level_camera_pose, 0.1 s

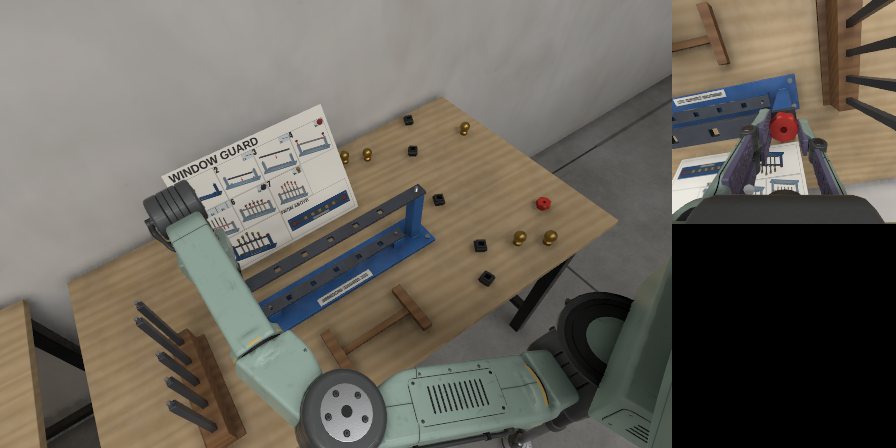R -276 670 366, 0 100 1, -94 0 -35, 33. Base. Camera 874, -8 80 60, 100 9 0
R431668341500600501406500465033 B500500500

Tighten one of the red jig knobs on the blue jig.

R432667341500600500401500511000
